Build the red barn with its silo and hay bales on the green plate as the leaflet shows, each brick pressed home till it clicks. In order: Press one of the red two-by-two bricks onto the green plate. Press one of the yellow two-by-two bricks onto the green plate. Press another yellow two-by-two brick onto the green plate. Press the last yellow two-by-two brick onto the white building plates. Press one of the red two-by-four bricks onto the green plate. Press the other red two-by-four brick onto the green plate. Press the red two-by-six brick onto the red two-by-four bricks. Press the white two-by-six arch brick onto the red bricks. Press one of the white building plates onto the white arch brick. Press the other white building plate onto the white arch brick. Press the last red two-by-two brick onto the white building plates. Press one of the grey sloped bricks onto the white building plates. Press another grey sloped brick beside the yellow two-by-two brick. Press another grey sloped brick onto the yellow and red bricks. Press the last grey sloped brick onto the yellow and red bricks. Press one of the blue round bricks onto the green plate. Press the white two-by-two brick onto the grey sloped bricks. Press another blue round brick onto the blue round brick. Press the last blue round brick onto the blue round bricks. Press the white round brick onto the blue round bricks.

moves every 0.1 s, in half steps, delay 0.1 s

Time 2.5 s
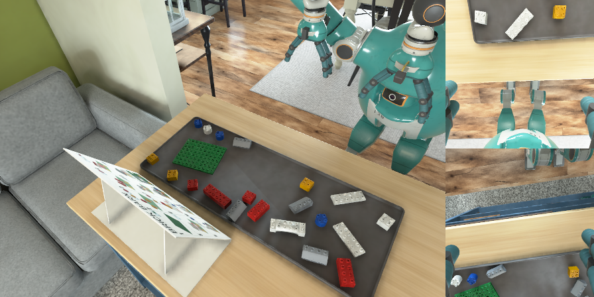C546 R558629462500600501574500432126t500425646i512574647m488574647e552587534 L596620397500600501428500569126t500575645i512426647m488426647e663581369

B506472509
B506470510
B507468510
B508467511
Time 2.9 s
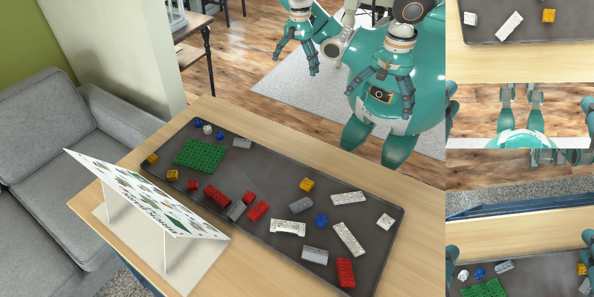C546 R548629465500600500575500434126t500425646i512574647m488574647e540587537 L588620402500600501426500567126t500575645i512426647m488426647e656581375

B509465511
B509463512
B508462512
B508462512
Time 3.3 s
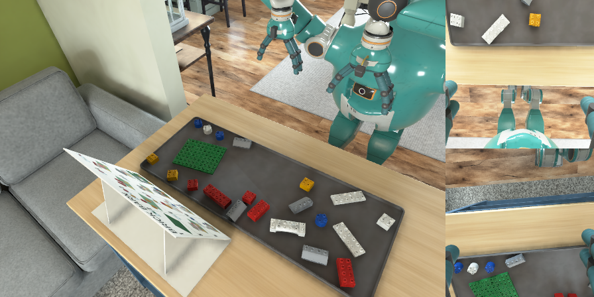C546 R535629469500600501578500437126t500425646i512574647m488574647e525587541 L577620407500600501424500564126t500575645i512426647m488426647e646581382

B509461512
B509461512
B509461512
B509461512
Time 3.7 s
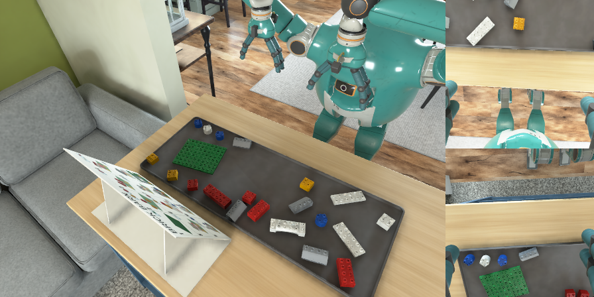C546 R521629473500600500580500440126t500425646i512574647m488574647e508587544 L565620412500600501421500562126t500575645i512426647m488426647e635581390

B509461513
B509463512
B509464511
B508465511
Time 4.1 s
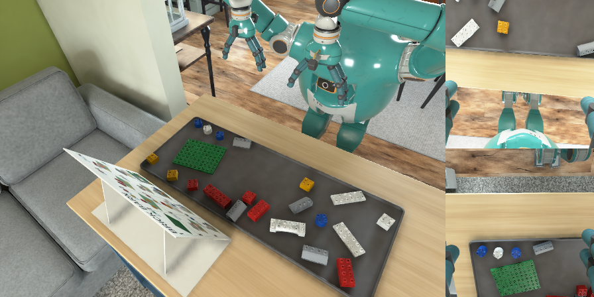C546 R506629476500600500582500443126t500425646i512574647m488574647e491587547 L553620417500600500419500559126t500575645i512426647m488426647e623581397

B507467511
B507469510
B507471509
B506474508
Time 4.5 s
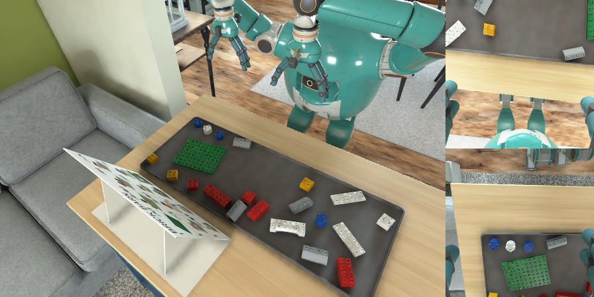C546 R493629478500600500584500445126t500425646i512574647m488574647e476587548 L542620421500600500417500556126t500575645i512426647m488426647e613581403

B505476507
B505479507
B504482506
B503485505
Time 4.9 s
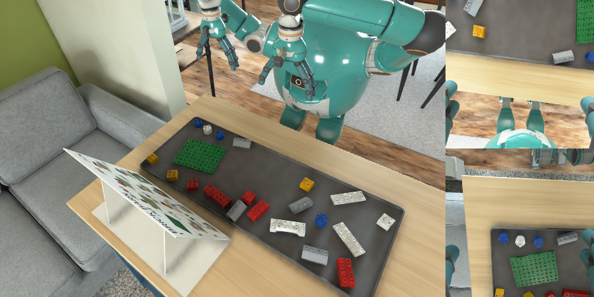C546 R484629480500600500585500447126t500425646i512574647m488574647e465587549 L534620424500600500416500554126t500575645i512426647m488426647e605581408

B503488504
B502491503
B501494501
hold
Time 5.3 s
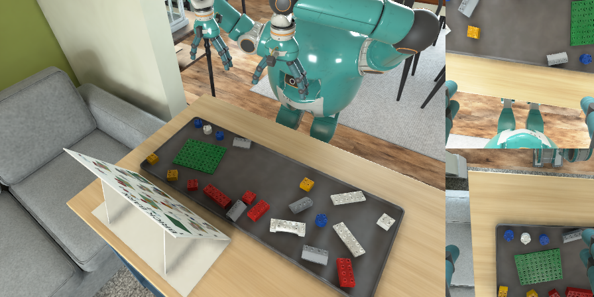C546 R479629480500600500586500448126t500425646i512574647m488574647e459587550 L530620425500600501415500553126t500575645i512426647m488426647e601581410

hold
hold
hold
hold
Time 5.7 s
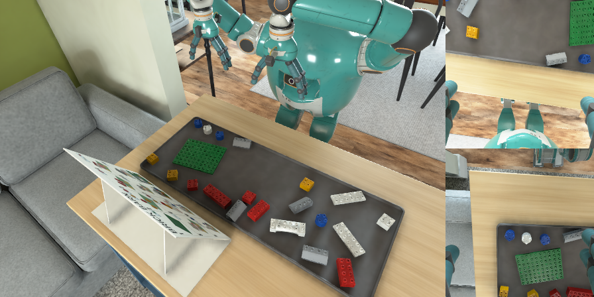C546 R479629481500600500586500448126t500425646i512574647m488574647e459587550 L530620425500600501415500553126t500575645i512426647m488426647e601581410

hold
R498500501
R496500502500502500500
R490502502499506498500
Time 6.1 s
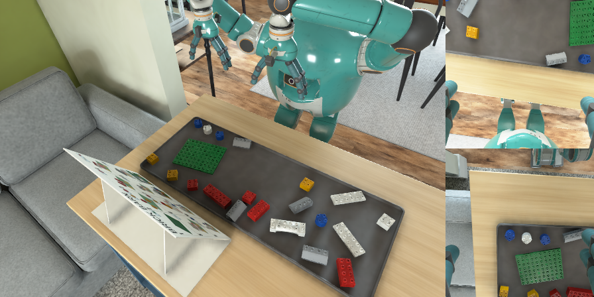C546 R479629481500600500586500448126t500425646i512574647m488574647e458587550 L529620425500600501415500553126t500575645i512426647m488426647e601581410

R484502504497508497500e496508512
R481504506497510497500e496510517
R477504507497510497500e492514518
R473506509496512495500e491518519
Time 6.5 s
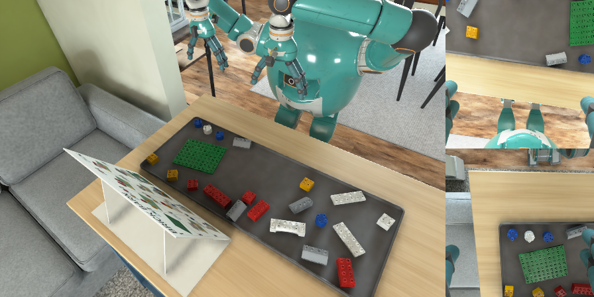C546 R476629481502600499583498444126t500425646i512574647m488574647e458588552 L529620425500600501415500553126t500575645i512426647m488426647e601581410

R471508508495516493500e489522520
R469512508495518493500e487526521
R467516509496518491500e484530519
R466520507496516491500e482534518
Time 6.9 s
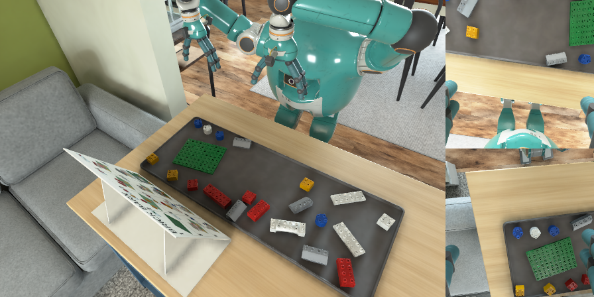C546 R470631483506600495576492435126t500425646i512574647m488574647e455593557 L529620425500600501415500553126t500575645i512426647m488426647e601581410

R466524505497516488500e480538515
R468528502497518488500e481538512
R473532498497518486500e480542508
R475536491498518486500e477546501
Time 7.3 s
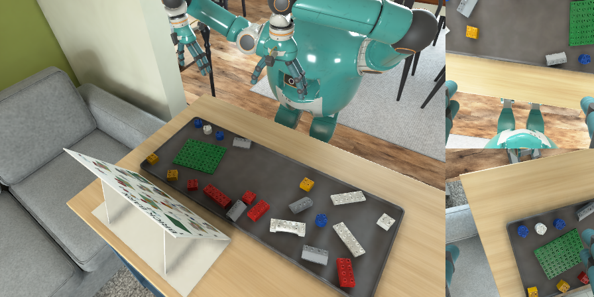C546 R463636484514599491566484426126t500425646i512574647m488574647e451601560 L529620425500600501415500553126t500575645i512426647m488426647e601581410

R478538483499520483500e475548491
R482540477499522483500e492516497
R489540468499522483500e472552475
R498538458500520485500e463570461
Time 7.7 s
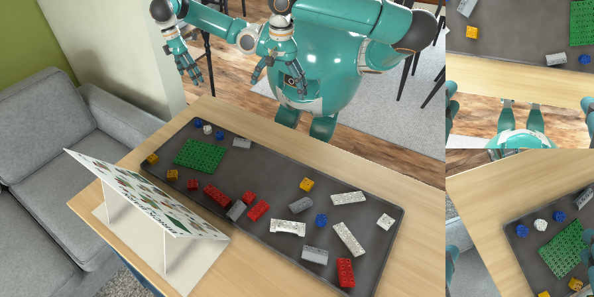C546 R459644481524596488552476418126t500425646i512574647m488574647e447609560 L529621425500600501415500553126t500575645i512426647m488426647e601581410

R505548444504516483500e462570444
R511546443507514486500e475546443
R521538446508512488500e483528442
R528534443510508492500e486520434
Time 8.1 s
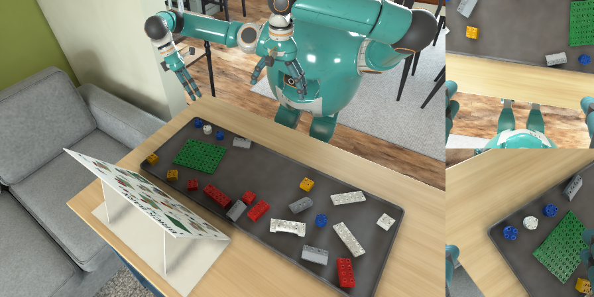C546 R460653470533593486538473412126t500425646i512574647m488574647e440622550 L529621425500600500415500553126t500575645i512426647m488426647e601581410

R532532441511508495500e490514433
R536530440513508499500e495504429
R538526441512508502500e499498429
R537520444511508506500e503492429
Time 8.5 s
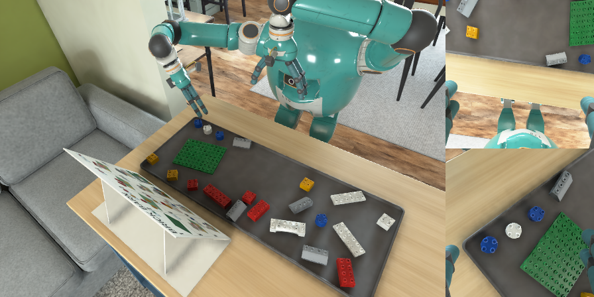C546 R467660458537593492532480407126t500425646i512574647m488574647e437625535 L529620425500600500415500553126t500575645i512426647m488426647e601581410

R537516444510510509500e508486430
R536510444509512511500e512478430
R533506450508514514500e515472437
R529502456509514516500e519468440
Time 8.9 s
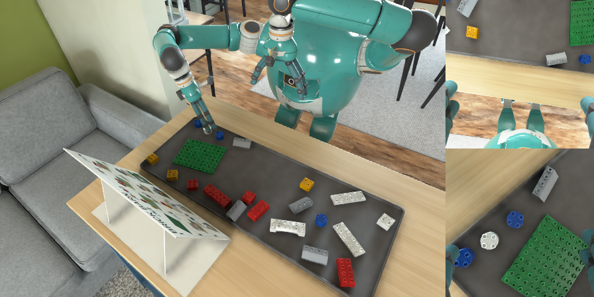C546 R475664446530595498526489404126t500425646i512574647m488574647e439622519 L529621425500600500415500553126t500575645i512426647m488426647e601581410

R525502460507514517500e521466446
R522500463505512517500e521464457
R517498467503510518500e523464460
R514496471501510517500e522466465
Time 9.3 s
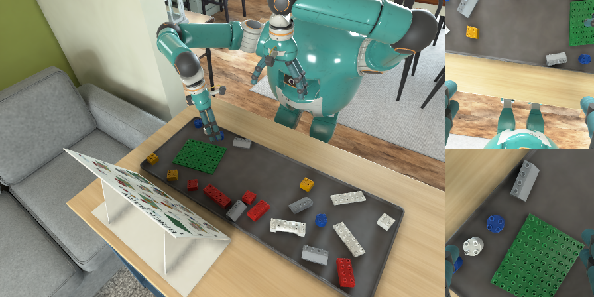C546 R480664437518598501517497401126t500425646i512574647m488574647e443615507 L529620425500600500415500553126t500575645i512426647m488426647e601581410

R512496476500510515500e521470472
R509496479499510513500e520474475
R504496483501508513500e518476480
R502494488500506511500e515478485
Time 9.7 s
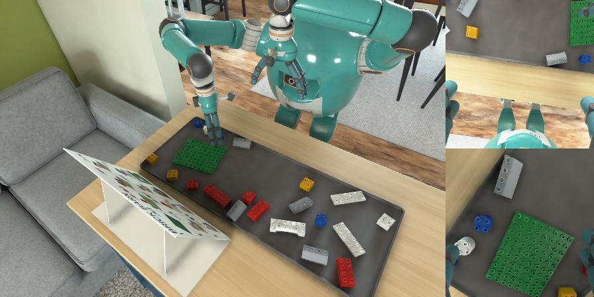C546 R482664431506600500510500400126t500425646i512574647m488574647e448608500 L529621425500600501415500553126t500575645i512426647m488426647e601581410

R503496490499504507500e510486492
R502498495500502504500e507490495
Re504494498
R500500500
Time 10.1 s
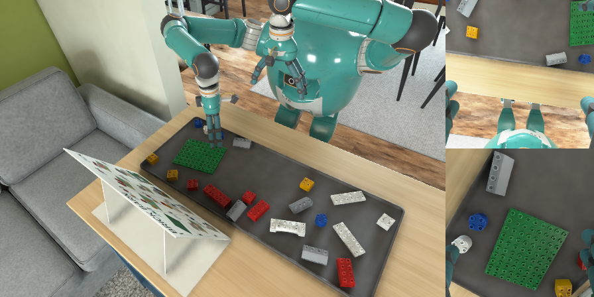C546 R483663429500600500506500400126t500425646i512574647m488574647e451605497 L529620425500600500415500553126t500575645i512426647m488426647e601581410

hold
hold
hold
R493506488t500508500i500492500m500492500
R482512473t500512500i500488500m500488500
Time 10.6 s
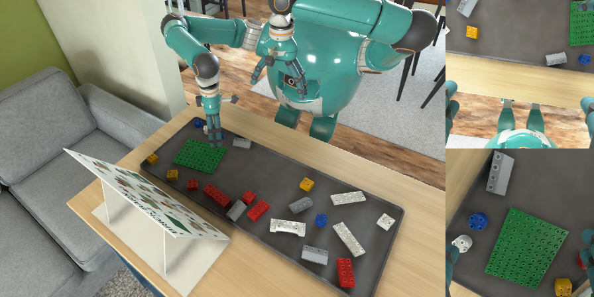C546 R482663429500600500506500400126t500425646i512573647m488573647e451605497 L529620425500600500415500553126t500575645i512426647m488426647e601581410

R470518448t500511500i500489500m500489500
R456520425t500509499i500490499m500490499
R444524406498500501500t500507500i500489500m500489500
R439530399t500506500i500489500m500489500e546528423
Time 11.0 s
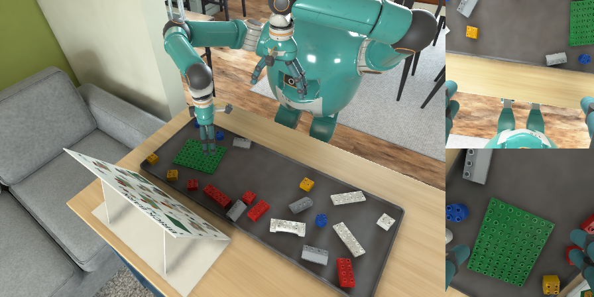C546 R476666418501600501506501400105t500438646i512560647m488560647e453608490 L529620425500600500415500553126t500575645i512426647m488426647e601581410

R444534406t500506500i500488500m500488500
R452536416t500507500i500489500m500489500
R463540437t500507500i500489500m500489500
R476540458t500508500i500488500m500488500
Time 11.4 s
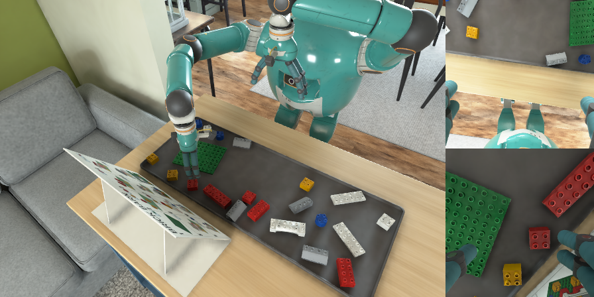C546 R465673398501600501506501400084t500446646i512547647m488547647e464616473 L529620425500600500415500553126t500575645i512426647m488426647e601581410

R487528479t500508500i500495500m500495500
R495510493499500503500t500509500i500495500m500495500
R499500498t500509500i500496500m500496500
Rt500509500
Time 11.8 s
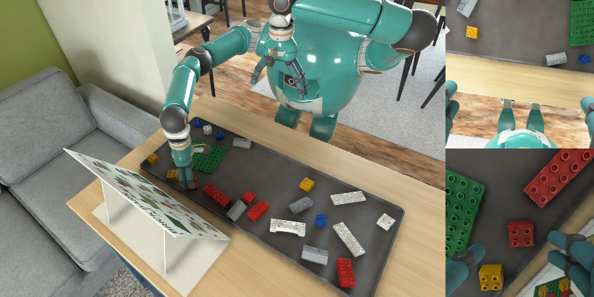C546 R461679393501600500506500400066t500455646i512538647m488538647e470621467 L529620425500600500415500553126t500575645i512426647m488426647e601581410

Rt500506499i500494499m500494499
Rt500502500i500497500m500497500
R502502499500498500500t500505500i500496500m500496500
R504506498498496501500t500505500i500498500m500498500
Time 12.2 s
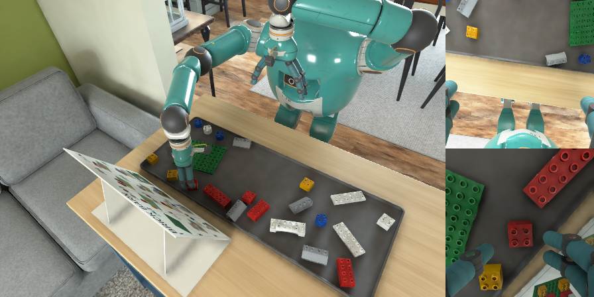C546 R461679393500600500506500400052t500463645i512532646m488532646e470621467 L529620425500600501415500553126t500575645i512426647m488426647e601581410

R504510498t500503500i500499500m500499500
R500510500t500509498i500493499m500493499
R500508500t500502500i500499500m500499500
R500508500
